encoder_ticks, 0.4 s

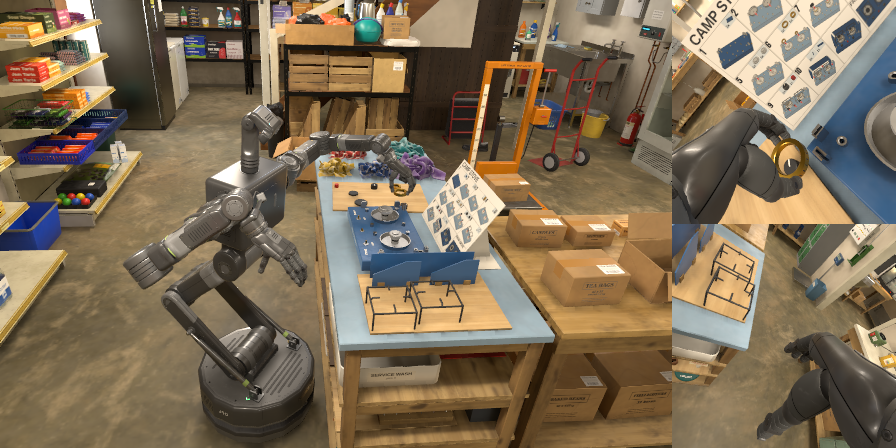R joints 122 85 -77 111 -84 91 -162, 391 -401 243, 0 0 -100, 99 17 0, 96, tips 15 -12 123, 21 106 124, 4 106 125, -13 107 122, -28 104 102. L joints 72 94 -55 104 81 -67 23, 434 520 112, 0 0 -100, -98 -18 0, 51, tips 15 -14 125, 24 -80 126, 6 -81 125, -10 -42 57, -22 -41 51. Torso joints 236. Base. Camera 919 -1264 962, -35 80 -49, 91 42 3
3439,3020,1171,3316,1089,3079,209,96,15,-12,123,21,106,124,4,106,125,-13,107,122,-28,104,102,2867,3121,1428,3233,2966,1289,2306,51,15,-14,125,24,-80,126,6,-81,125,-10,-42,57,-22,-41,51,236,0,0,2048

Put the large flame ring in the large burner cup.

3439,3020,1171,3316,1089,3079,209,96,15,-12,123,21,106,124,4,106,125,-13,107,122,-28,104,102,2896,3055,1495,3354,3038,1211,2255,36,15,-27,123,23,-74,125,6,-75,124,-10,-42,56,-21,-41,51,236,0,0,2048
